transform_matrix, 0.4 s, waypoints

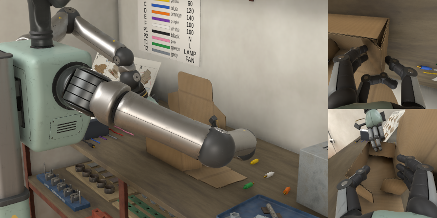R 549 -90 945, 2 98 -19, 98 2 21, 62, tips 0 -39 145, 23 41 146, 0 41 147, -23 44 146. L 545 118 919, 40 -22 -89, 10 97 -20, 39, tips 0 14 144, 23 -42 148, 0 -42 147, -23 21 97. Base. Camera -546 -1417 1591, 56 77 -30, 81 -59 -1
right matrix: -0.211 0.977 0.024 0.549 0.187 0.017 0.982 -0.090 0.959 0.211 -0.187 0.945; gripper: 0.062; thumb: 0.000 -0.039 0.145; index: 0.023 0.041 0.146; middle: 0.000 0.041 0.147; ring: -0.023 0.044 0.146
left matrix: -0.909 0.105 0.403 0.545 0.013 0.975 -0.223 0.118 -0.416 -0.197 -0.888 0.919; gripper: 0.039; thumb: 0.000 0.014 0.144; index: 0.023 -0.042 0.148; middle: 0.000 -0.042 0.147; ring: -0.023 0.021 0.097
base: 0.000 0.000 0.000

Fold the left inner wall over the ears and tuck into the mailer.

right matrix: -0.200 0.979 0.024 0.547 0.183 0.014 0.983 -0.090 0.962 0.201 -0.182 0.935; gripper: 0.066; thumb: 0.000 -0.043 0.145; index: 0.023 0.042 0.146; middle: 0.000 0.042 0.147; ring: -0.023 0.041 0.146
left matrix: -0.909 0.105 0.403 0.546 0.016 0.976 -0.219 0.119 -0.416 -0.193 -0.889 0.918; gripper: 0.009; thumb: 0.000 0.003 0.143; index: 0.024 -0.026 0.147; middle: 0.000 -0.022 0.148
